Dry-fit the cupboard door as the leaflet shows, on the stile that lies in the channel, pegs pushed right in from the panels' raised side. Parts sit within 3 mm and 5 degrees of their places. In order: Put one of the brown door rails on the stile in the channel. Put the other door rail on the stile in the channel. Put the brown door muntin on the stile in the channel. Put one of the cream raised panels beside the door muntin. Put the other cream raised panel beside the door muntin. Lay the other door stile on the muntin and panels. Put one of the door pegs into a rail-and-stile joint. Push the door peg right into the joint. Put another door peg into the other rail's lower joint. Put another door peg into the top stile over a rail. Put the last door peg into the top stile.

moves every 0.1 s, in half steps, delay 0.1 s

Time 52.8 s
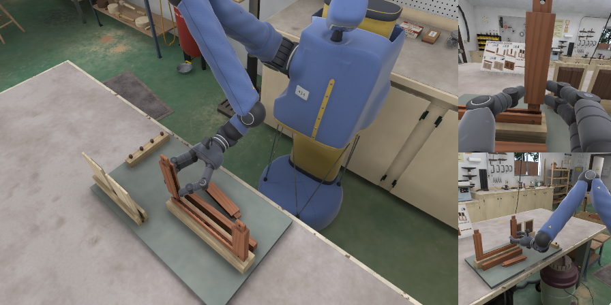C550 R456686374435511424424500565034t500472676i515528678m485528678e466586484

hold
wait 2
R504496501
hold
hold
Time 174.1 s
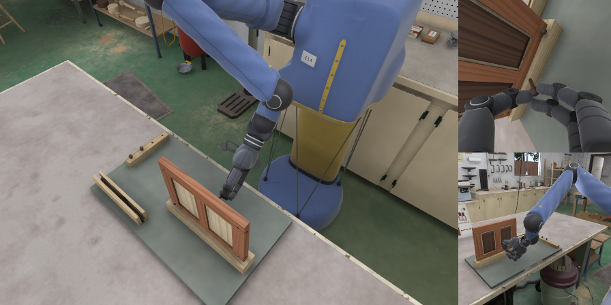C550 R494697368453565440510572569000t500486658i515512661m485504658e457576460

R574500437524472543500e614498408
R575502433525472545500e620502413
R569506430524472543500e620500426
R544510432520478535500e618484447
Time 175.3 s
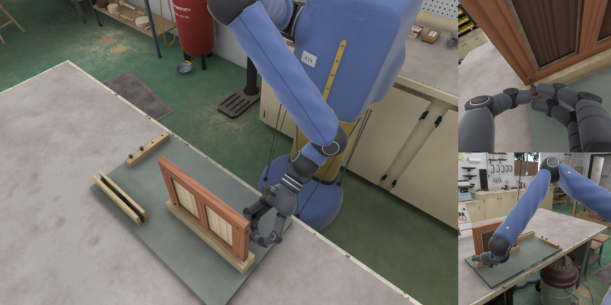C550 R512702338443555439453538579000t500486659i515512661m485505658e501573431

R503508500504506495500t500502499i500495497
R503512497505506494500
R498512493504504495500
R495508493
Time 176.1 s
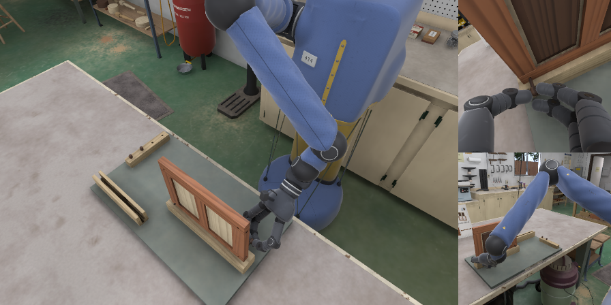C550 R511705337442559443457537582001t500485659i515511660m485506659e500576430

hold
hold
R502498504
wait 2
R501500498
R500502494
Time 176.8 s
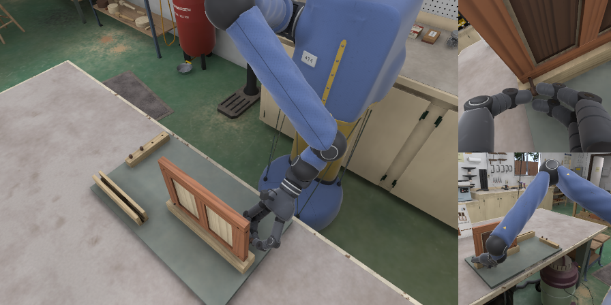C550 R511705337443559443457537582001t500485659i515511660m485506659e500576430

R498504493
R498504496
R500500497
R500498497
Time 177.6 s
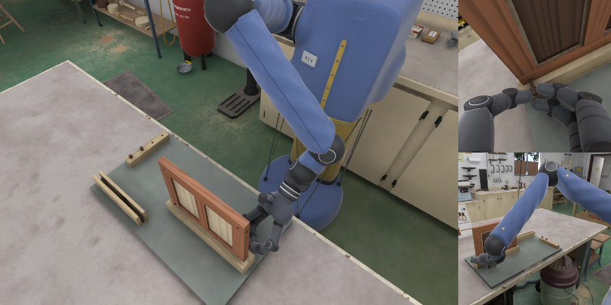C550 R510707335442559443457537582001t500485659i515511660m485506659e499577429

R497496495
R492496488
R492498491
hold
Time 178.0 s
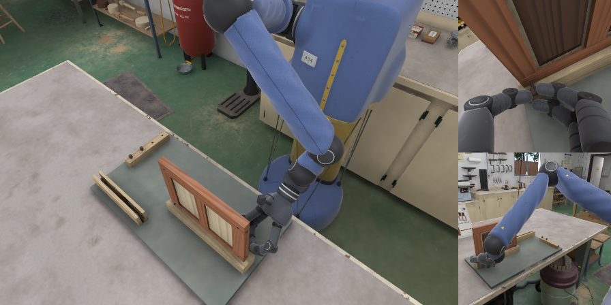C550 R508706334442559443457537582001t500485659i515511660m485506659e498578429

hold
Ri500496498
Rt500501500i500499500
Rt500499500i500501500m500501500
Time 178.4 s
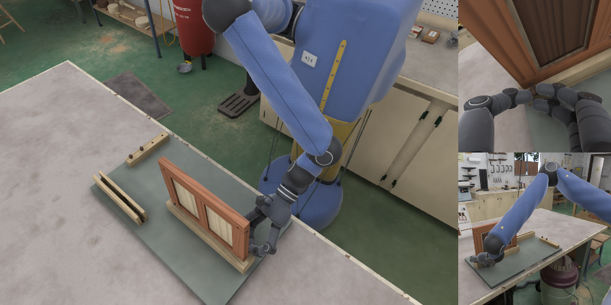C550 R508706333442559443457537582001t500485659i515511660m485506659e498578429

Rt500498500i500502500m500503500
Rt500496500i500503499m500504500
Rt500495500i500504499m500505500
Rt500492501i500507499m500510501
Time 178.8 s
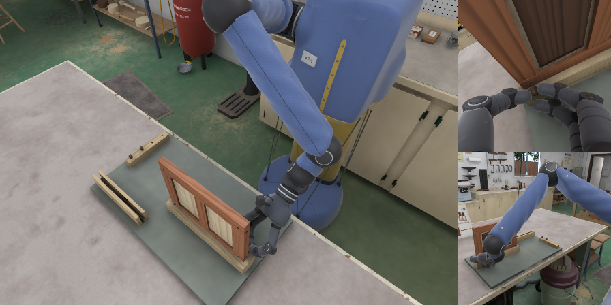C550 R508706333443559443457537582005t500483659i515514661m485508659e498578429

Rt500492501i500505500m500509501
Rm500507501
hold
R503498503t500501500m500502500
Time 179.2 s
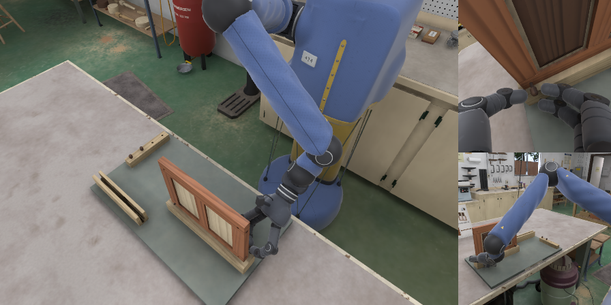C550 R508706333443559443457538582020t500475659i515520660m485518660e498578429

R514498517t500504499
R520498532t500505499
R507500538e503494503
R490504533
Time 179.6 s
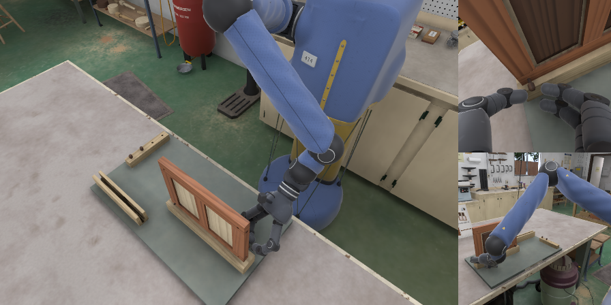C550 R510707337443559443457538582019t500478658i515520660m485519660e499577430

R486504517
R486500501
R488496493
R492494491
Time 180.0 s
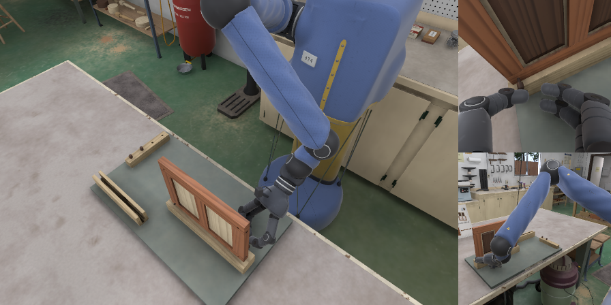C550 R507707341443559443457538582018t500479658i515520660m485520660e497576431

R493494489
R493494489
R497496495
hold
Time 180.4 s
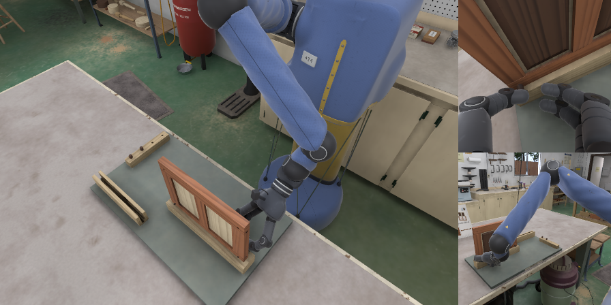C550 R505707338442559443457537582018t500479658i515520660m485520660e495576432

hold
R522488526t500496500i500504500m500504500
R537478552498504496500
R513474571490514484500
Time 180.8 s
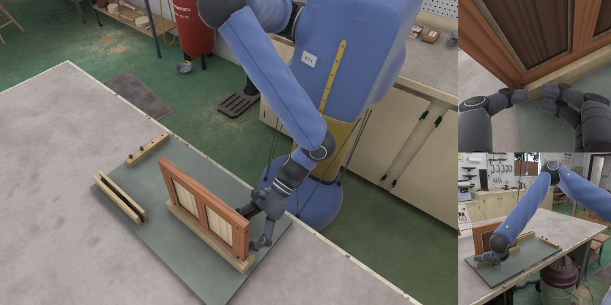C550 R506706340443559443457538582019t500479658i515520660m485520660e496575432

R476478579480522470500e431478551
R443484577474528462500e411472571
R428488573474532457500e394480586
R426490566475532455500e378496596
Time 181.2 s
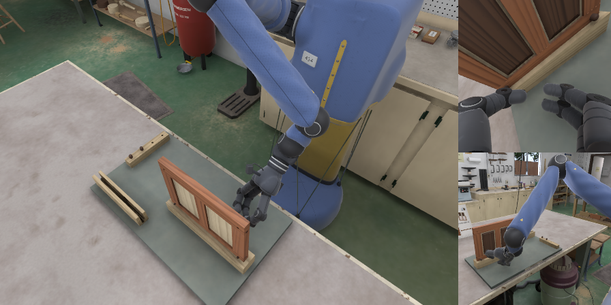C550 R503702356446562443479555581026t500475658i515523660m485523660e485569442

R429490563477532459500e377506600
R433492561478532461500e381514604
R435490558481530460500e386520611
R435490558481530460500e391522620
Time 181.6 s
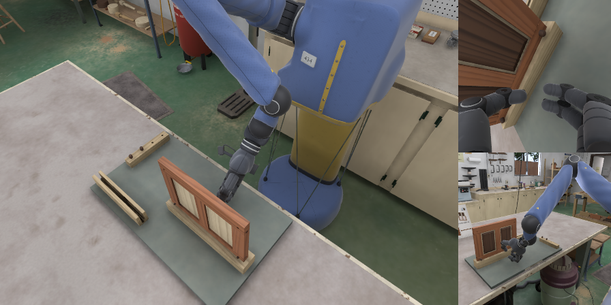C550 R487700371453568443518570569026t500475658i515524660m485523660e460568464

R436490561481532460500
R434490560483532462500
R435490558484532463500
R435492558485532462500e422542639
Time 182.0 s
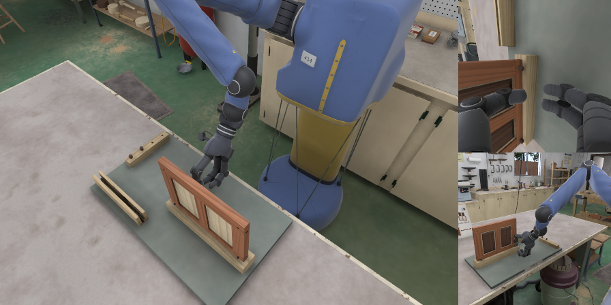C550 R472699384461572443553568550026t500475658i515524660m485523660e438574491

R435490558487534460500e431544644
R432488563485536459500e440552648
R429490566485538459500e448558652
R425490567486540457500e459558654
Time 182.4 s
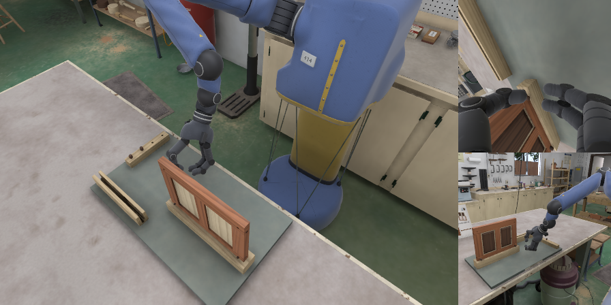C550 R457697397468577444582552525026t500475658i515524660m485523660e424582521

R424490569488542456500e469560652
R424488569489542454500e481558646
R422488571491544455500
R424490569492544457500
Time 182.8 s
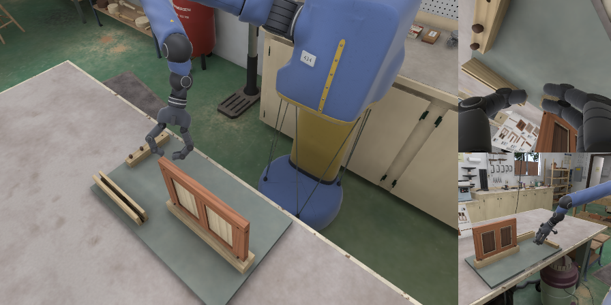C550 R442696411476580445597526495026t500475658i515524660m485523660e418594554

R422490568495546456500
R421490569495546456500e509550601
R426496563496544458500e512542586
R436512548498538465500
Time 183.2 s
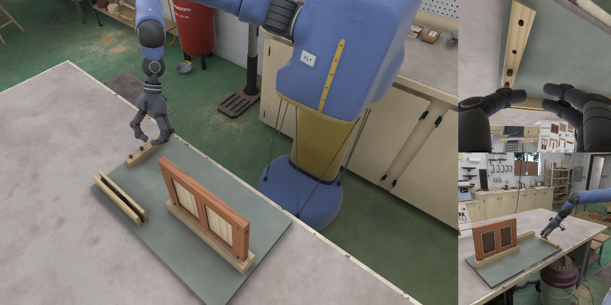C550 R422694428487584447590487458026t500475658i515524660m485523660e418606579

R451530524499530476500
R472542500500516487500
R492542485
R502520488
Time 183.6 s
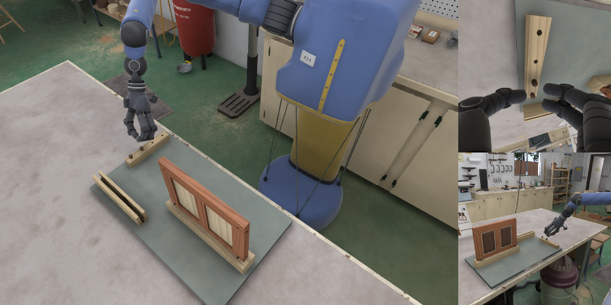C550 R411700434493585448574470440026t500475658i515524660m485523660e418613586

hold
R506496502
hold
hold
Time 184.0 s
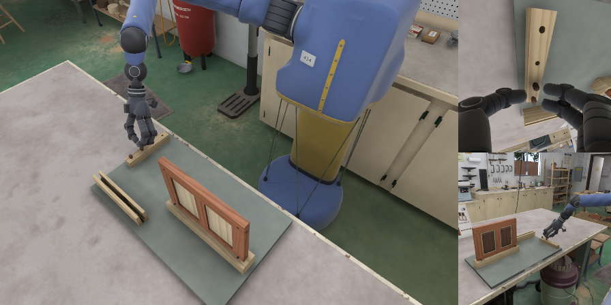C550 R411703433492585448574470440026t500475658i515524660m485523660e418613585

hold
R503496497
hold
hold
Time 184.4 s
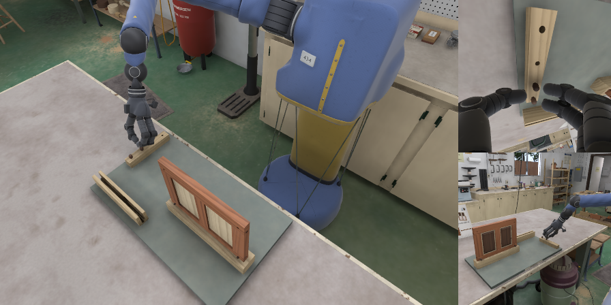C550 R411704432492585448574470440026t500475658i515524660m485523660e418613584

R504506493t500503500i500498500m500499500
R502516486t500507500i500495500m500495500e492522485
R500520482i500495500e490526484
R500518484499502502500i500495500m500495500e494512485
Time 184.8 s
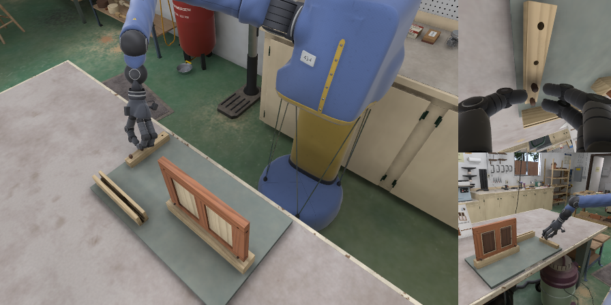C550 R411705431492585448574470440024t500476658i515523660m485523660e417615582

R502508491t500502500i500495500m500495500e498506493
Rt500501501i500495500m500495500
Rt500502501i500495500m500495500
Rt500503501i500495500m500495500
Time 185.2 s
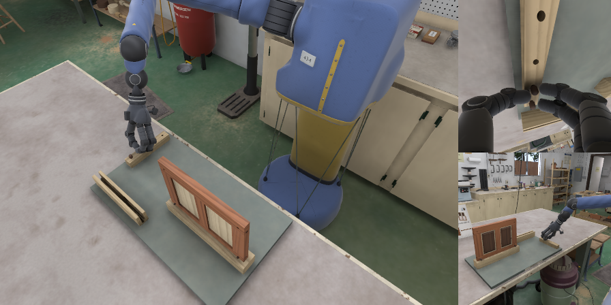C550 R410708429491585448574470439011t500482658i515516660m485516660e416616580

Rt500503500i500495500m500495500
Rt500498500i500499500m500495500
Rm500495500
Rt500501499i500498499m500500499
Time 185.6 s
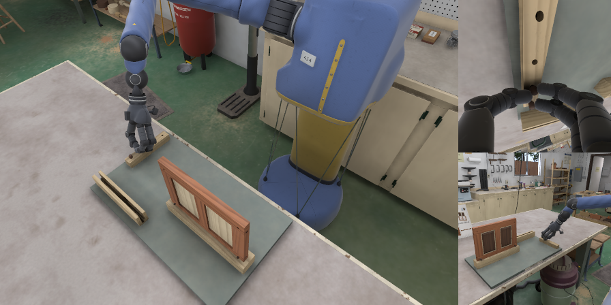C550 R411708428492585448574470440005t500484659i515513660m485510660e416616580

R502496501t500504499i500497499m500499499
R502480501t500507498i500495498m500498498
R503458500
R507434498500496503500t500504498m500499499
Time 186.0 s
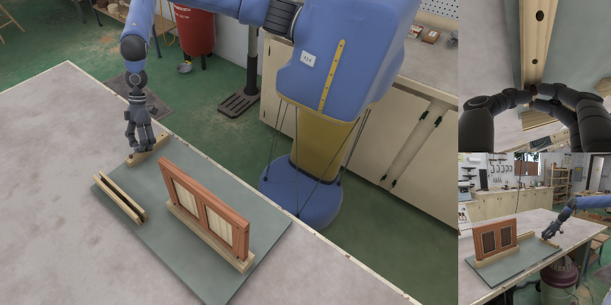C550 R410707428492585448574470439003t500485658i515513660m485508659e416616580

R512422495501490508500t500501500i500496499m500501501e506472500
R527430483502474523500m500501501
R543448474503460537500
R550460469504456545500t500502499i500495498
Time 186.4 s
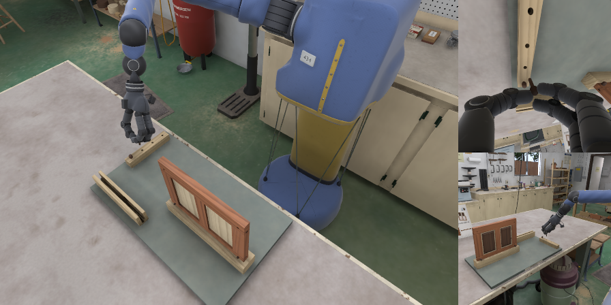C550 R413692427490584447582477447002t500486658i515513661m485508659e417610580

R549464470504454545500t500503498m500500499e502468470
R550466472507454545500t500504498i500495497m500499499e502466470
R550466472507456545500i500494497e503466466
R549468470508456543500t500505497m500498499e504466461
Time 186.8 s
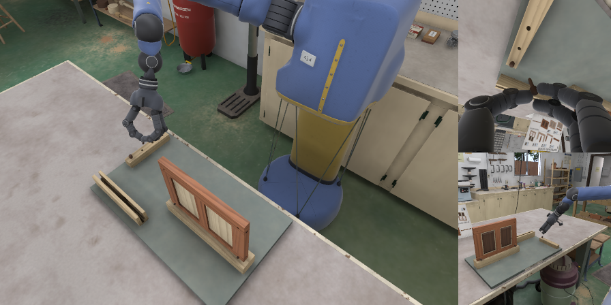C550 R423685420480581445597510479002t500486658i515512661m485507658e417602572

R549468470509456545500e505464457
R550468472511458546500t500505497i500493496e507460451
R549466470511460546500t500505498m500499500e510458451
R549468470513460547500e512456445
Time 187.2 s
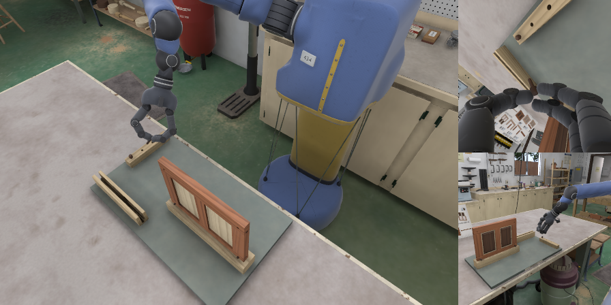C550 R433678413472577443589543513000t500486658i515512660m485506658e419592561

R550468472515460547500e516454440
R551466470517462548500e519450437
R549468470517462548500e523450436
R549468470518462547500e529448435
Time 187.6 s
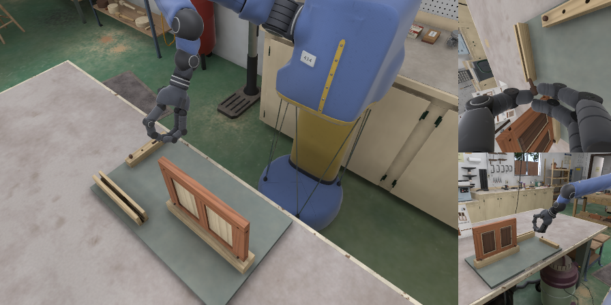C550 R443671407463572441560567544000t500487658i515512660m485505658e423580547

R549468470520464548500
R550466472523466548500
R551466470523466548500
R550468469524466549500e550444425
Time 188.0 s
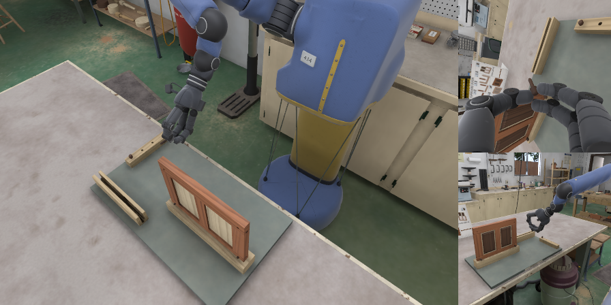C550 R453664400455566440518573566000t500487658i515512660m485505658e431567531

R549468470524468549500e557442423
R549466470525470548500e560446425
R544470469527472546500e559454427
R528480461523476538500e544474438
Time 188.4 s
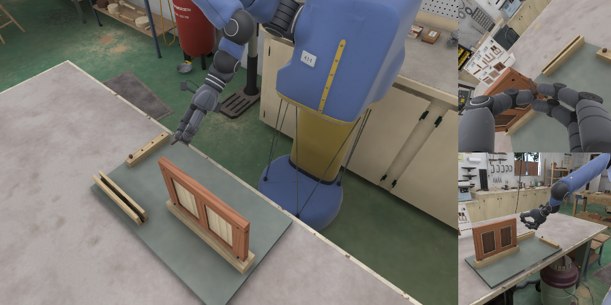C550 R463658393447559439474557578000t500487658i515512660m485505658e444553513

R509492455518482528500
R491504458510492516500
R480508465
R487504481t500504498
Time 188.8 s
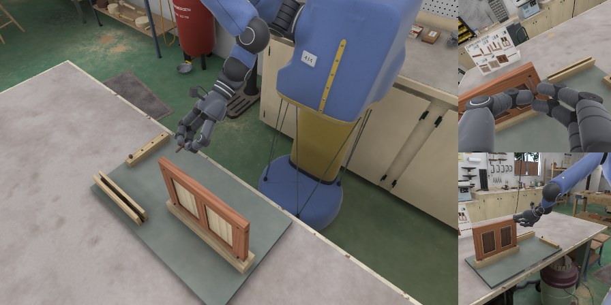C550 R464656384443556440453538580000t500487658i515512660m485505658e451550501

Rt500503499i500493497m500501501
Ri500494497
Rt500501500i500495498m500502501
R503498500
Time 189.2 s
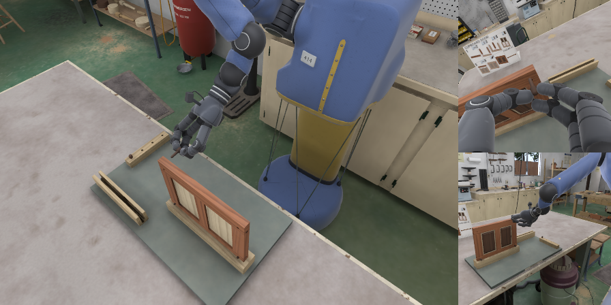C550 R462657382442555440453538580000t500486659i515512660m485506658e450551500

Rt500502499
hold
R503498503
hold
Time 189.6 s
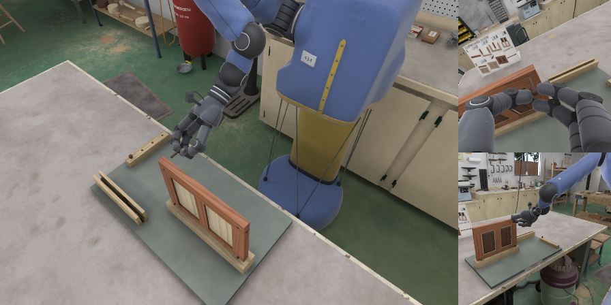C550 R462657381442555440453538580001t500486659i515512661m485507659e450551500

hold
R503498500
hold
R504504498
R505512497
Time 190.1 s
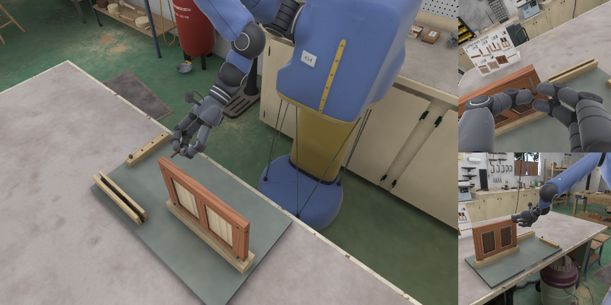C550 R462657382442555440453538580002t500486659i515512661m485507659e450552500

R502516494500502500500
R499512492
R499506492
hold
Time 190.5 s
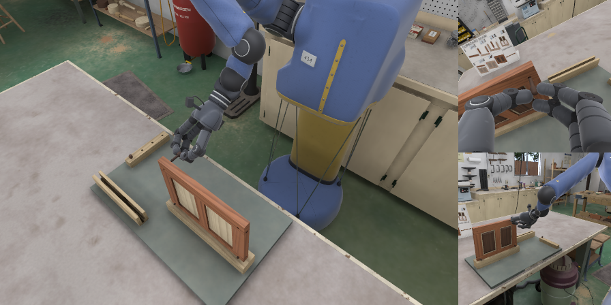C550 R462660380442555440454538580002t500486659i515512661m485507659e450553497

hold
hold
hold
hold
